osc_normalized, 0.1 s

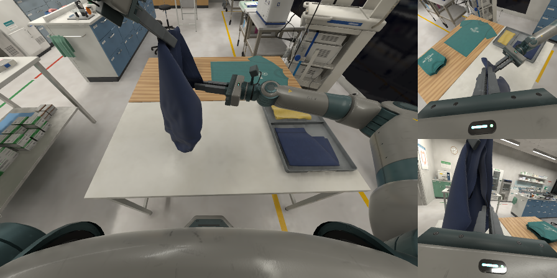R 612 40 1214, 28 96 -5, 96 -28 0, 9. L 576 108 1377, 50 -50 -71, -71 -70 0, 5. Base. Head 0 54. Camera 129 0 1534, 58 0 -82, 0 -100 0

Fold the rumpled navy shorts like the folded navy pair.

[0.000, 0.000, 0.000, 0.000, 0.000, 0.000, 0.91, 0.000, 0.000, 0.000, 0.000, 0.000, 0.000, 1.00, 0.000, 0.000, 0.000, 0.000, 0.000]
